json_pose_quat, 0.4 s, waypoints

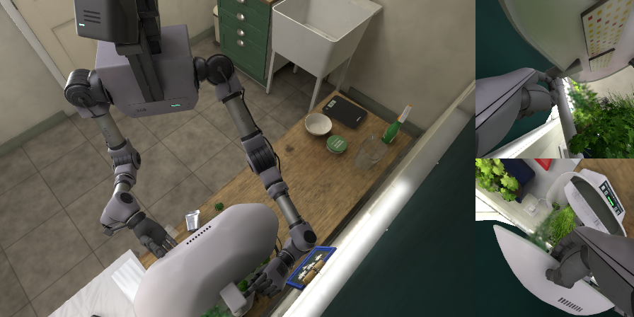R 570 -34 1141, 73 57 37, 29 23 -93, 20, tips 16 30 123, 22 65 125, 5 65 126, -12 64 122, -31 61 109. L 699 199 1057, 39 -84 -37, -43 19 -88, 0, tips 32 -78 95, 26 -109 122, 5 -41 64, -11 -38 59, -27 -36 54. Camera 801 150 2009, -52 9 -85, 19 98 -1
{"right": {"position": [0.570, -0.034, 1.141], "rotation": [0.743, -0.504, 0.247, -0.364], "gripper": 0.020, "thumb": [0.016, 0.030, 0.123], "index": [0.022, 0.065, 0.125], "middle": [0.005, 0.065, 0.126], "ring": [-0.012, 0.064, 0.122], "little": [-0.031, 0.061, 0.109]}, "left": {"position": [0.699, 0.199, 1.057], "rotation": [0.033, -0.303, 0.772, -0.558], "gripper": 0.000, "thumb": [0.032, -0.078, 0.095], "index": [0.026, -0.109, 0.122], "middle": [0.005, -0.041, 0.064], "ring": [-0.011, -0.038, 0.059], "little": [-0.027, -0.036, 0.054]}}

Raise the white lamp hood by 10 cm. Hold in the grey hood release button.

{"right": {"position": [0.571, -0.030, 1.195], "rotation": [0.745, -0.502, 0.246, -0.363], "gripper": 0.005, "thumb": [0.015, 0.031, 0.123], "index": [0.022, 0.061, 0.124], "middle": [0.005, 0.061, 0.124], "ring": [-0.012, 0.063, 0.122]}, "left": {"position": [0.702, 0.194, 1.056], "rotation": [0.032, -0.303, 0.778, -0.550], "thumb": [0.033, -0.078, 0.094], "index": [0.026, -0.111, 0.121], "middle": [0.005, -0.040, 0.065], "little": [-0.027, -0.037, 0.054]}}
